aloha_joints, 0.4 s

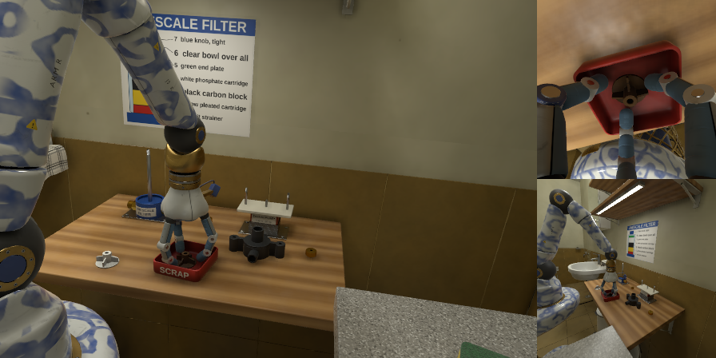R joints 31 15 3 128 -1 38 127, 360 -164 23, -1 0 -100, -90 -44 1, 46, tips 0 -31 146, 27 15 146, -27 15 146. Torso joints 454. Base. Camera -298 -274 414, 95 -7 -32, -5 -100 7
[0.545, 0.257, 0.051, 2.238, -0.023, 0.660, 2.209, 0.33, 0.000, -0.031, 0.146, 0.027, 0.015, 0.146, -0.027, 0.015, 0.146, 0.454, 0.000, 0.000, 0.000]

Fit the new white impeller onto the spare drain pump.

[0.531, 0.169, 0.060, 2.229, -0.017, 0.755, 2.192, 0.33, 0.000, -0.031, 0.146, 0.028, 0.016, 0.147, -0.027, 0.015, 0.146, 0.454, 0.000, 0.000, 0.000]
